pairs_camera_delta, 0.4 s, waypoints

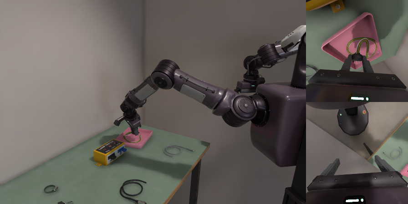R 452 20 1127, -2 95 31, -98 4 -18, 110. L -105 166 1332, 10 71 70, -57 -54 62, 32. Camera 643, 2 -95 -31

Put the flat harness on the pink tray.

R: position x=+0 y=+0 z=+0 | L: position x=-3 y=+36 z=+13 rotation rx=-4.5 ry=+5.3 rz=+0.7 grip=-31
